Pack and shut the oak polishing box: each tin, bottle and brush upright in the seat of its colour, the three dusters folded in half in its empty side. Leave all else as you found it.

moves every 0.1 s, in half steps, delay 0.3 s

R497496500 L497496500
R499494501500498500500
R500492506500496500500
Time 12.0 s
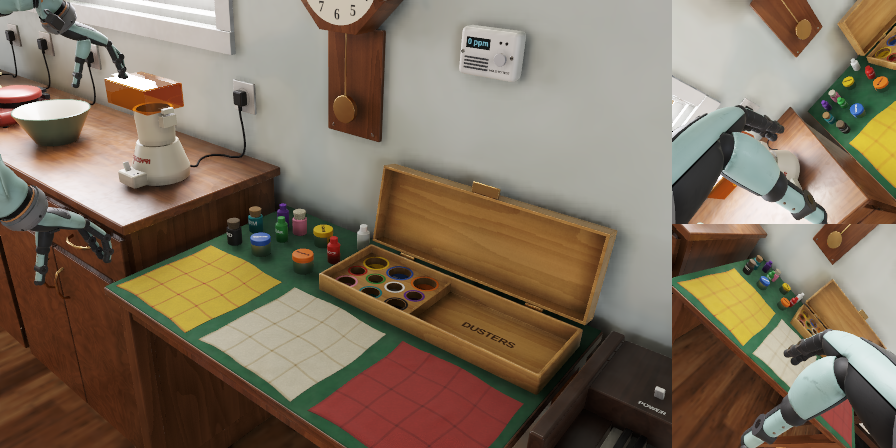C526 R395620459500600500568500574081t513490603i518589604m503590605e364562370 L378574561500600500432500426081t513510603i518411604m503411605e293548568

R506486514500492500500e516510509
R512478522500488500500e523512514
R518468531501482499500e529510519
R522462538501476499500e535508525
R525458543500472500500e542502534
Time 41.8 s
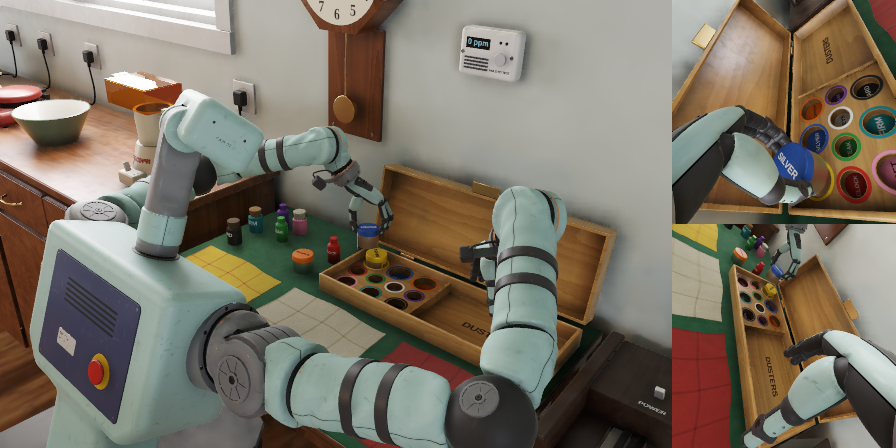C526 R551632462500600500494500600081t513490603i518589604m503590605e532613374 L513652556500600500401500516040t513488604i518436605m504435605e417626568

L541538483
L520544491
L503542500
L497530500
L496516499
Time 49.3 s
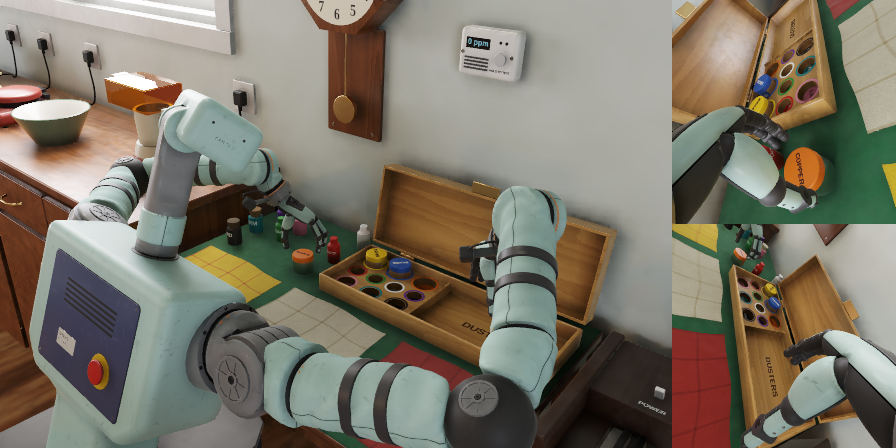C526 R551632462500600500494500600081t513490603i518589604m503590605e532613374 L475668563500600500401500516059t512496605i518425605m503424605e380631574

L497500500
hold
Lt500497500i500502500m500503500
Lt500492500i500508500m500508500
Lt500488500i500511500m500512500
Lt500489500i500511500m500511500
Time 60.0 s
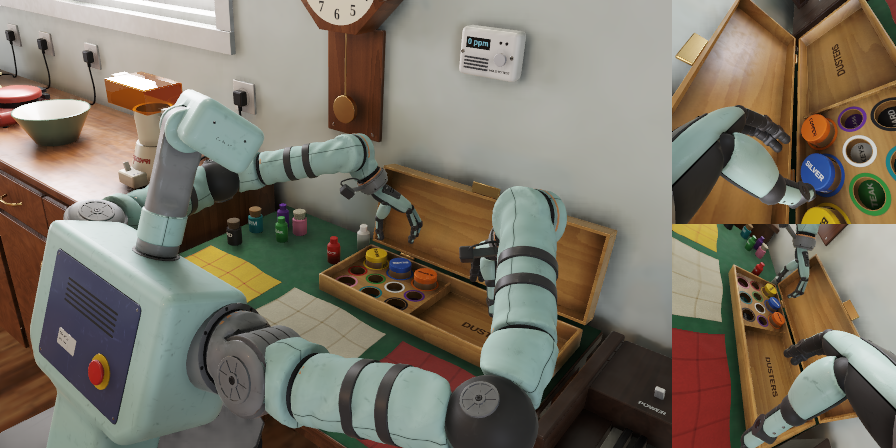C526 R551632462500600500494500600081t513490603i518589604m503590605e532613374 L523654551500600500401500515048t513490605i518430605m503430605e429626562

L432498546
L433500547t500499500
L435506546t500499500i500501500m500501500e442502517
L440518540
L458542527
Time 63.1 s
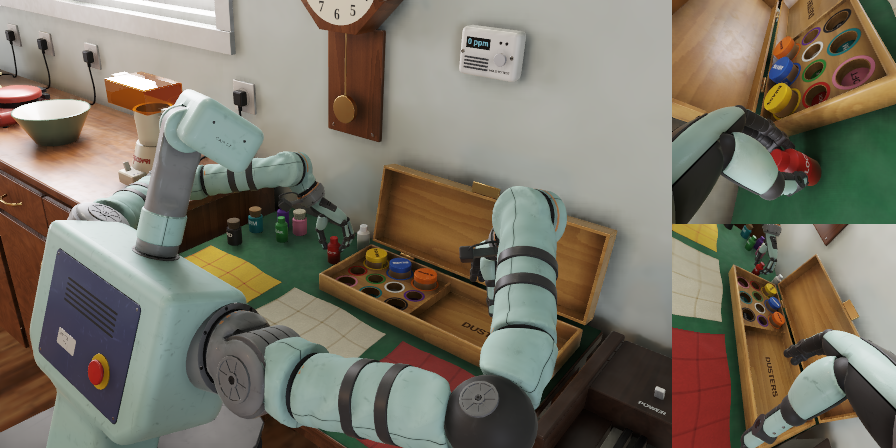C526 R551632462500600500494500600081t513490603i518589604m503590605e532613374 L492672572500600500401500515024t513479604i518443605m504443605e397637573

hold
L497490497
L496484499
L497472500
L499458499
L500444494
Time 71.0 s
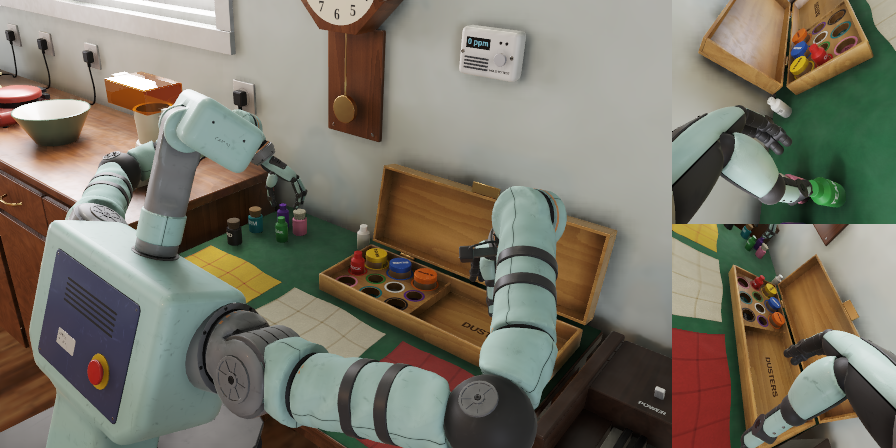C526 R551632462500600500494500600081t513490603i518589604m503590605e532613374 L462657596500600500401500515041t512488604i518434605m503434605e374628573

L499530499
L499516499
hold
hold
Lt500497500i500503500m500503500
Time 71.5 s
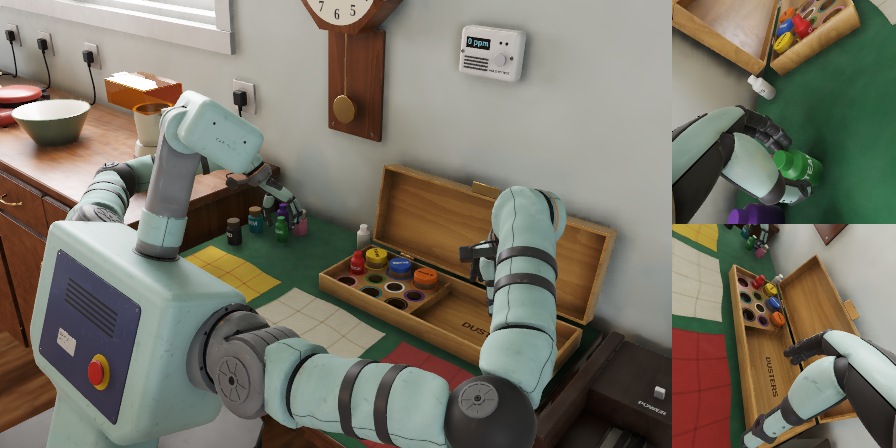C526 R551632462500600500494500600081t513490603i518589604m503590605e532614374 L460671598500600500401500515041t512488604i518434605m503434605e372634573

L499498499t500491500i500508500m500509500
Lt500488500i500512500m500512500
Lt500489500i500511500m500511500
Lt501496499i499502499m500501499
Lt501492498i499503499m500501499
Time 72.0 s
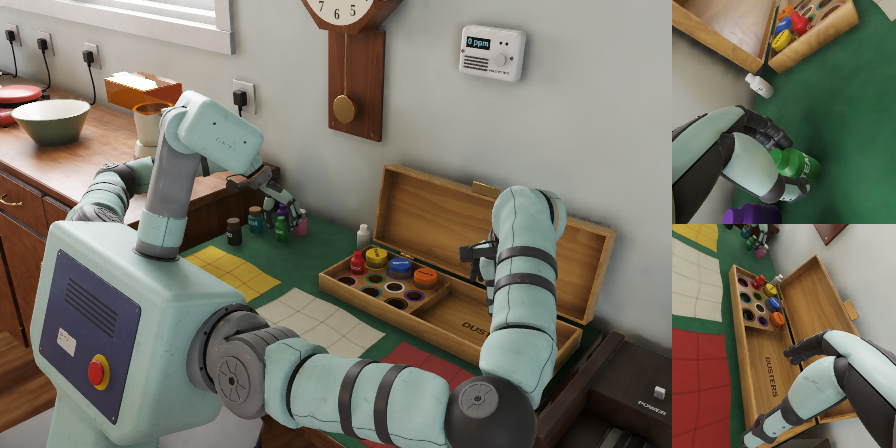C526 R551632462500600500494500600081t513490603i518589604m503590605e532614374 L460672598500600500401500515032t512483604i518439605m503438606e372634573

Lt502487496i499505498m500502498
Lt501488497i500507498m500504498
Lt500492499i500506499
Lm500505499
Lt500492498
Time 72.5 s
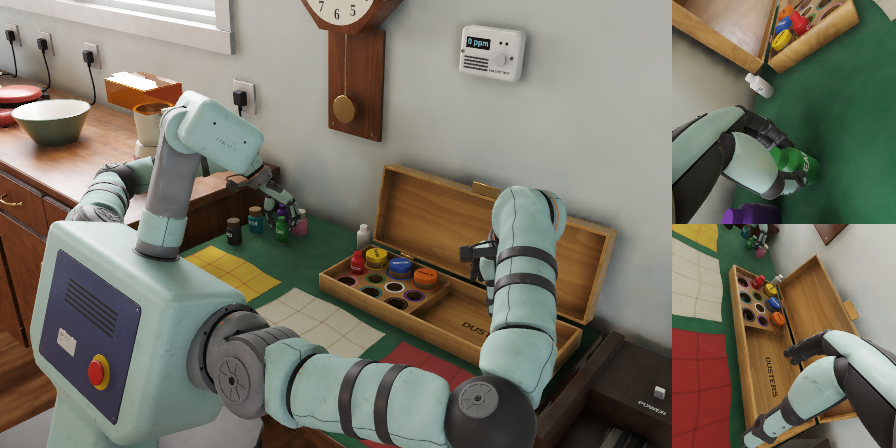C526 R551632462500600500494500600081t513490603i518589604m503590605e532614374 L460672598500600500401500515024t513478604i518442605m503442605e372634573

hold
hold
L499490499
L499482499
L497470497
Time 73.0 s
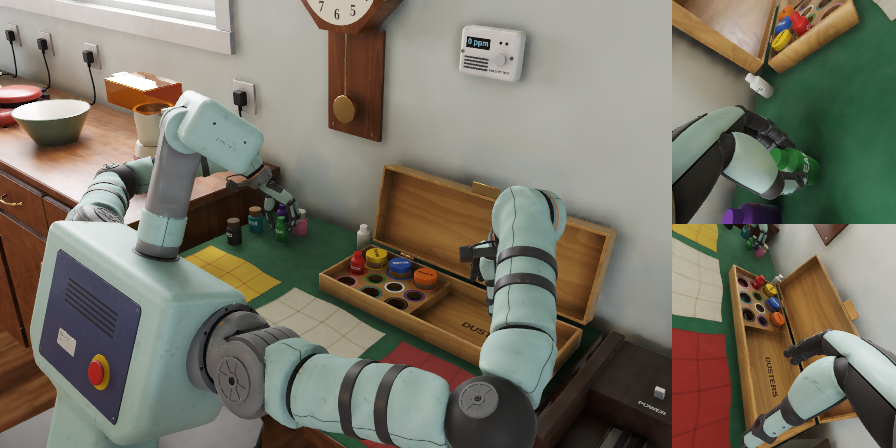C526 R551632462500600500494500600081t513490603i518589604m503590605e532614374 L460672598500600500401500515024t512479604i518443605m503442605e372634573

L497458497
L499442499
L500430497
L508430488
L518440478
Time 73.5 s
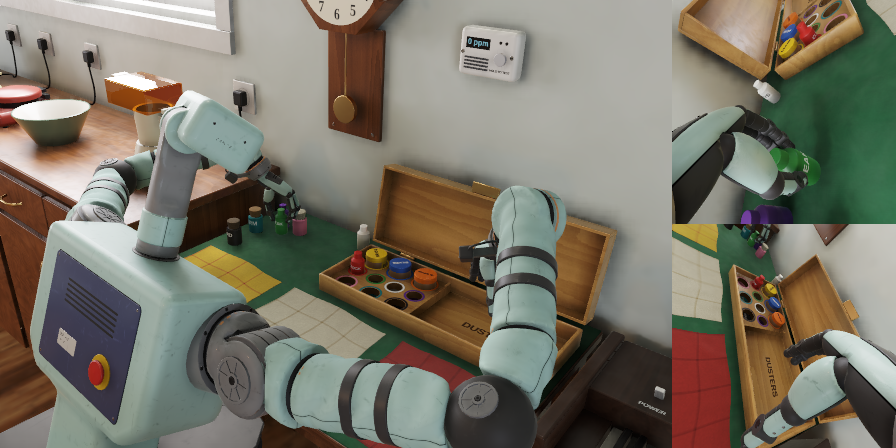C526 R551632462500600500494500600081t513490603i518589604m503590605e532614374 L460665598500600500401500515024t512479604i518443605m503442605e372632573

L533462465t500490498i500506499
L544482454t500488497i499507498
L547494448t500487497i499508498m501505498
L547496448t500491498i499505499m501504499
L548496446
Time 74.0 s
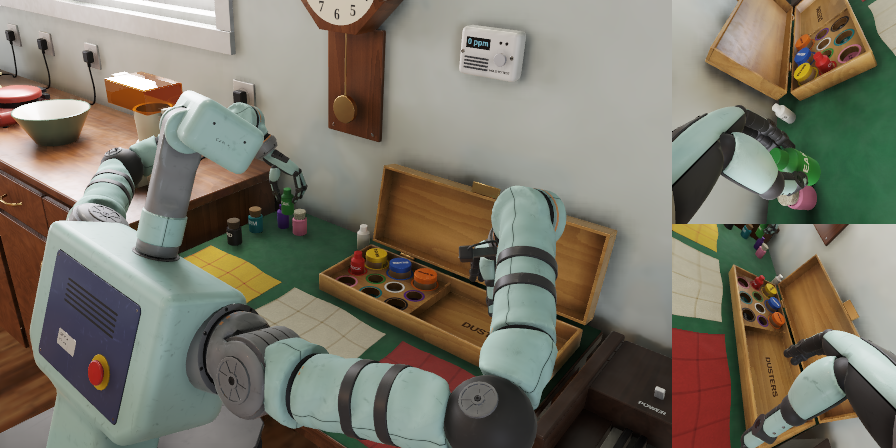C526 R551632462500600500494500600081t513490603i518589604m503590605e532614374 L466651592500600500401500515023t512479604i518443605m503442605e376626573

L548498446
L548496449
L548496449
L547496448
L547496448
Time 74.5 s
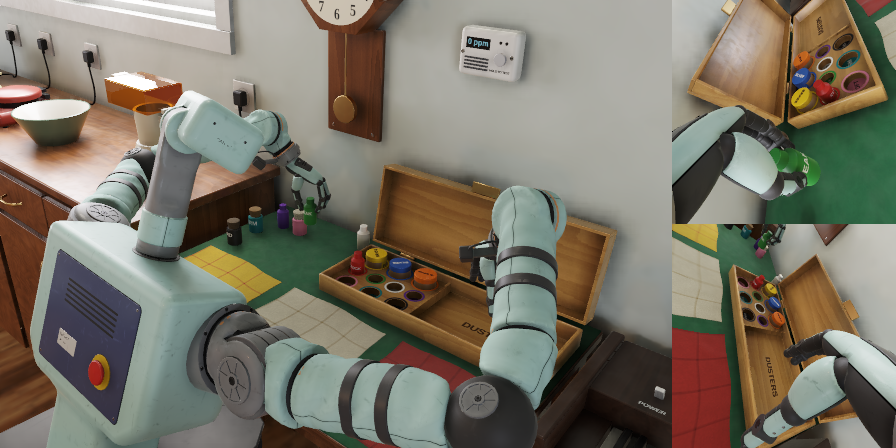C526 R551632462500600500494500600081t513490603i518589604m503590605e532614374 L480651578500600500401500515024t512479604i518443605m504442606e386626574

L547496448
L547498448
L548496449
L547496451
L547496448
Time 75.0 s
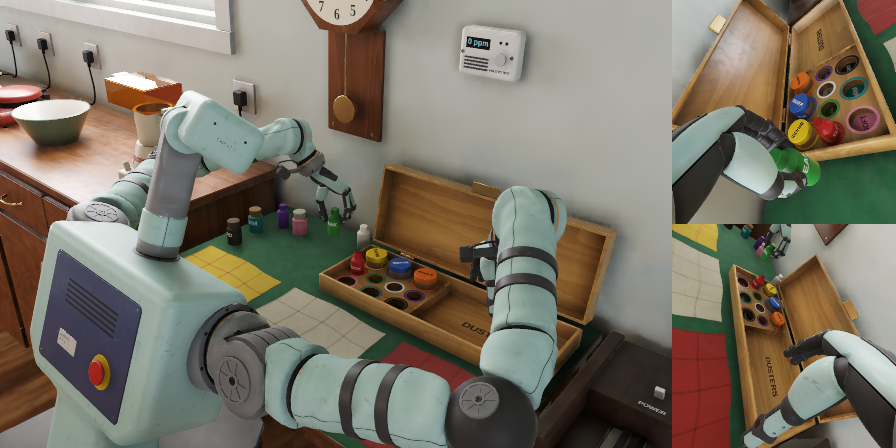C526 R551632462500600500494500600081t513490603i518589604m503590605e532614374 L494651564500600500401500515024t512479604i518443605m504442606e399626573

L547498448
L545500449
L543506452
L532530464
L518548478
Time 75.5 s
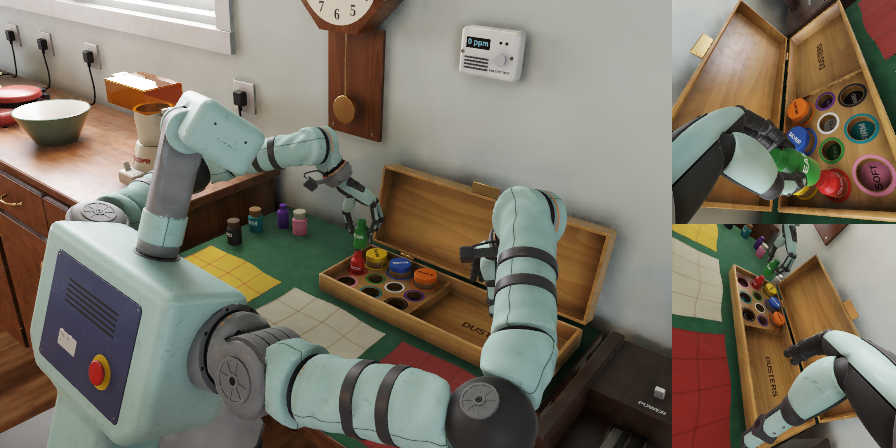C526 R551632462500600500494500600081t513490603i518589604m503590605e532614374 L508651551499600500401499515024t512479604i518443605m504442606e414625569

L505550491
L500542497
L497528500
L497514500
L497504500
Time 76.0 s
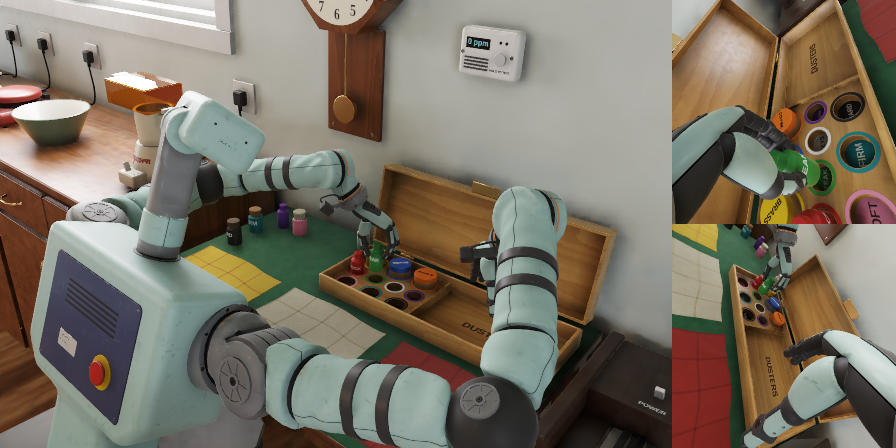C526 R551632462500600500494500600081t513490603i518589604m503590605e532614374 L515661544500600500401500515023t512479604i517444605m504442606e422630566

hold
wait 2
L497502500
L497506500501500499500
L497506500
L497506500
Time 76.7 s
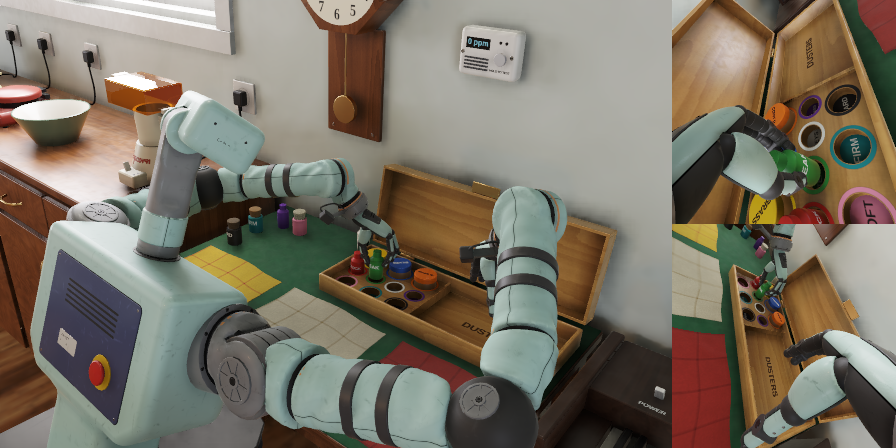C526 R551632462500600500494500600081t513490603i518589604m503590605e532614374 L515665544500600500401500515023t512479604i517444605m504442606e422633566

L497506500
L497508500
L497508500
L496508499e501502499
L496506499
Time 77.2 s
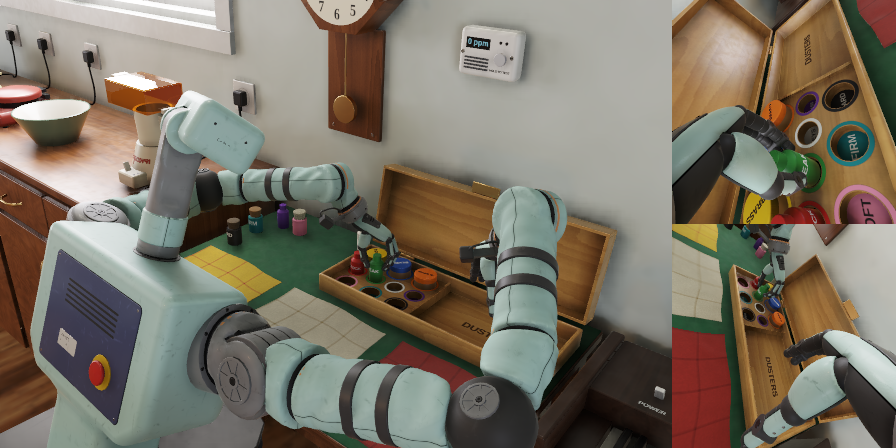C526 R551632462500600500494500600081t513490603i518589604m503590605e532614374 L515668544500600500401500515023t512479604i517444605m504442606e421635566

L497506500
hold
hold
Lt502490498i500505498m500505498
Lt502489497i500506498
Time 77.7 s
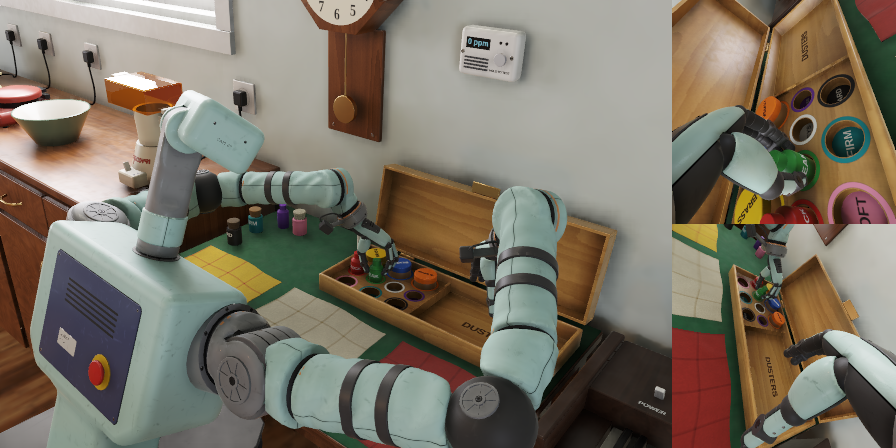C526 R551632462500600500494500600081t513490603i518589604m503590605e532614374 L515670544500600500401500515023t512479604i517444605m504442606e421635566

Lt501491498i500505499m500504499
Lt500497499i500501500m500501500
Lt499501500i500499500m500499500
Lt499501500i500498500m500498500
Lt500502500i500498500m500498500
Lt500502500i500497500m500497500
Lt500506500i500494500m500495500
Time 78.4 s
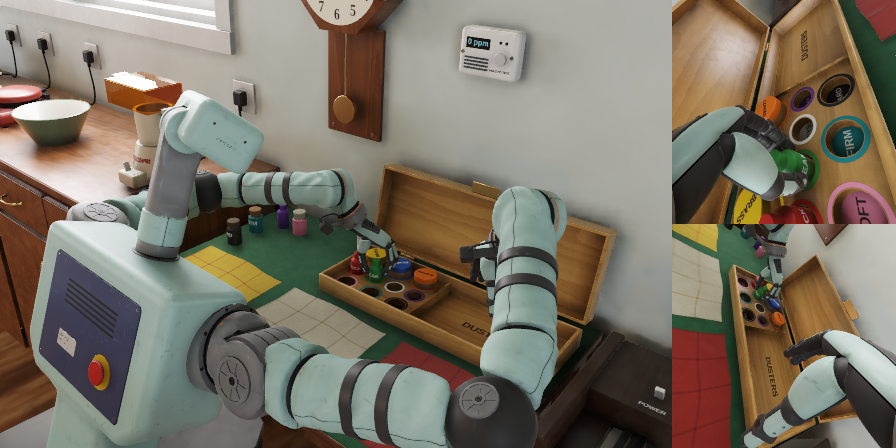C526 R551632462500600500494500600081t513490603i518589604m503590605e532614374 L515671544500600500401500515024t512480604i518444605m503442605e421636566

Lt500505500
Lt501503500i500496500
hold
hold
L497490500
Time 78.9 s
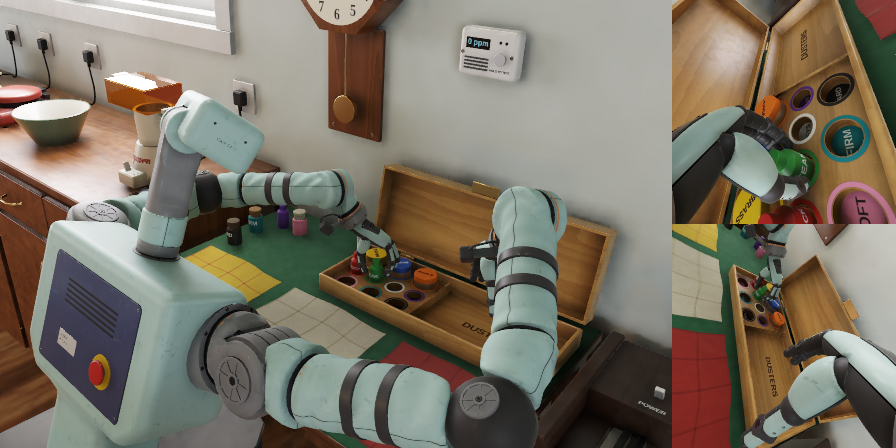C526 R551632462500600500494500600081t513490603i518589604m503590605e532614374 L515671544500600500401500515035t512485604i518438605m503437605e421636566

L499482499
L499474499
L497466500
L497462500
L497464500
L497470500
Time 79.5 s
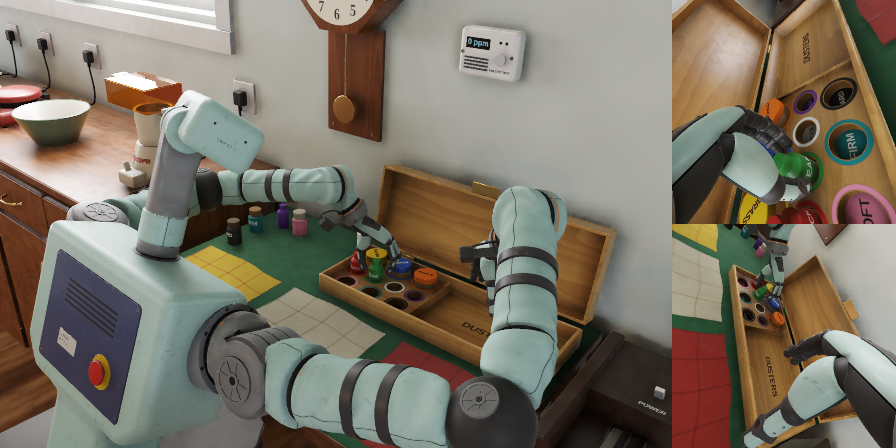C526 R551632462500600500494500600081t513490603i518589604m503590605e532614374 L515668544500600500401500515037t513486604i518436605m503436605e421634566

L497478500
hold
L497494500
hold
hold
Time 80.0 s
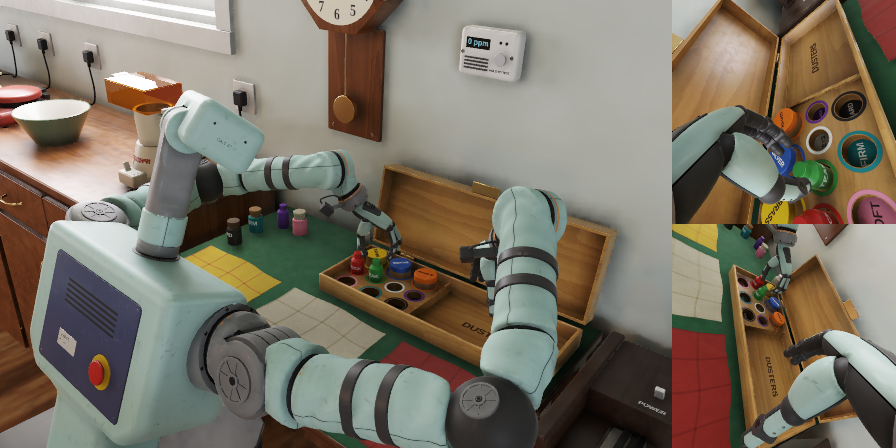C526 R551632462500600500494500600081t513490603i518589604m503590605e532614374 L515660544500600500401500515037t513486604i518436605m503436605e422629566

L493494502
L487488507
L482480516
L477476522
L473478529500494500500
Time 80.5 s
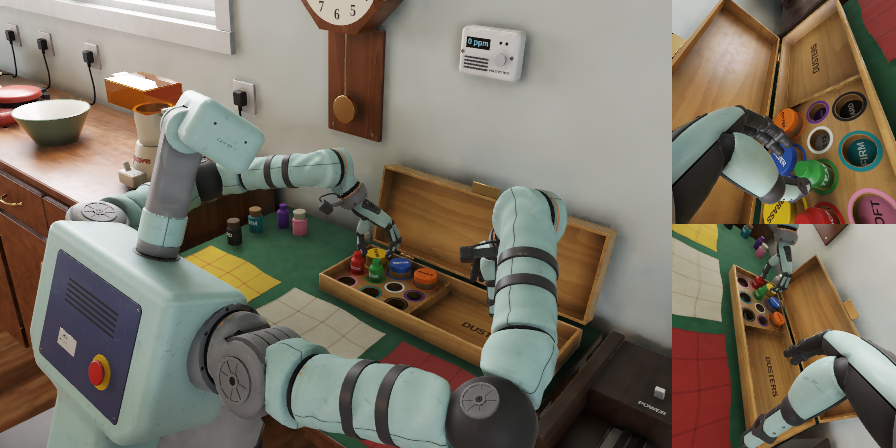C526 R551632462500600500494500600081t513490603i518589604m503590605e532614374 L514659545500600500401500515037t513486604i518436605m503436605e421629566

L474484533500488500500i500499500
L478490532500482500500
L482494527500476500500t500501500m500499500
L482496527500472500500i500499500
L480496533500472500500
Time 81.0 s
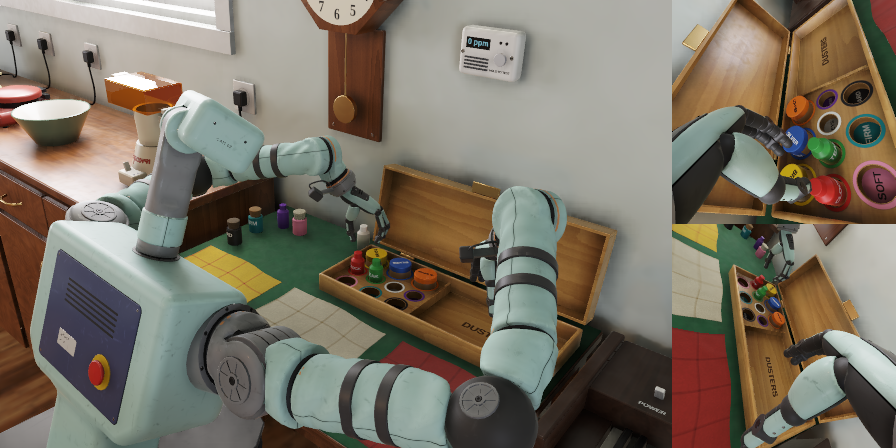C526 R551632462500600500494500600081t513490603i518589604m503590605e532614374 L509655552501600500400501509037t513486604i518436605m503436605e415627569

L480496536500474500500
L480498536500474500500t500501500i500499500m500499500
L481498534500474500500
L484496532500474500500t500501500i500499500
L487496531500472500500
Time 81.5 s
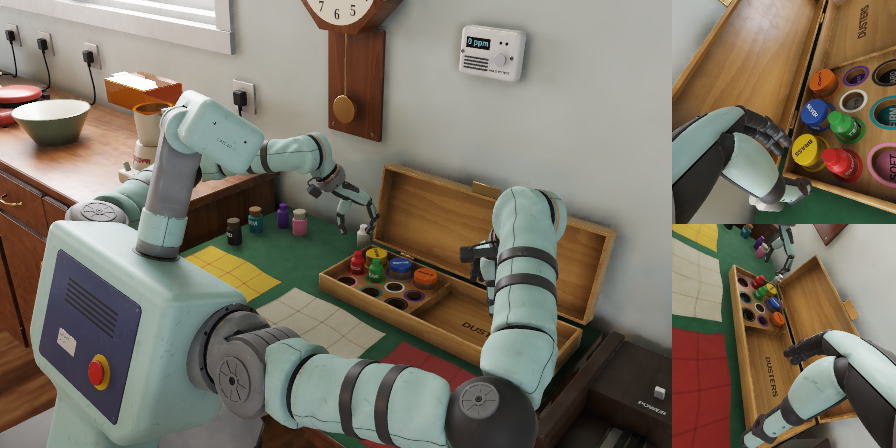C526 R551632462500600500494500600081t513490603i518589604m503590605e532614374 L504655561500600500401500483039t513486604i518435605m503435605e409624571

L490498531500472500500t500501500i500499500
L494498536500474500500
L500498544500474500500
L514500552500474500500
L530504556500476500500
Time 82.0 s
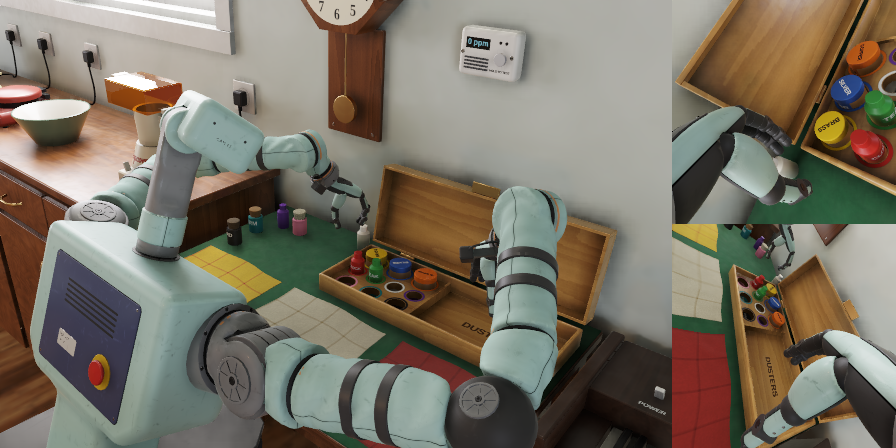C526 R551632462500600500494500600081t513490603i518589604m503590605e532614374 L501655570500600500409500459041t512487604i518434605m503434606e406622572

L535508553501476499500
L535516544501476499500
L523536530
L512554517503496500500
L503554506
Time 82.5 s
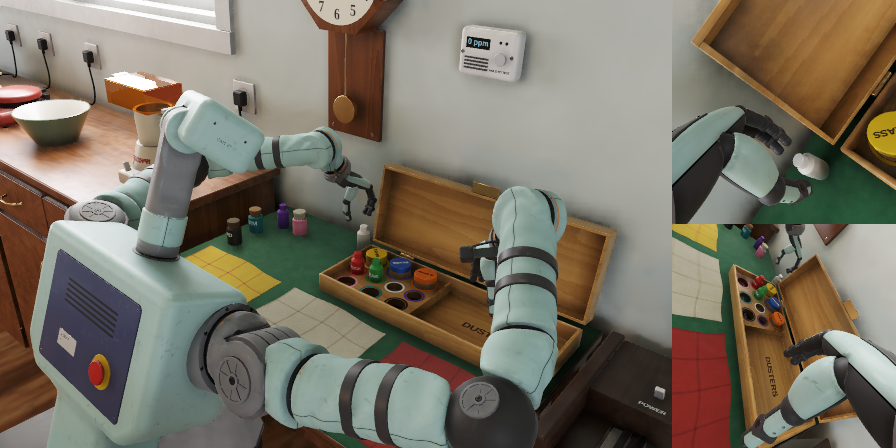C526 R551632462500600500494500600081t513490603i518589604m503590605e532614374 L507657584500600499421500438041t512488604i518434605m503434606e413622570

L500542500
L499528499
L499516499
L496506499
L496500499
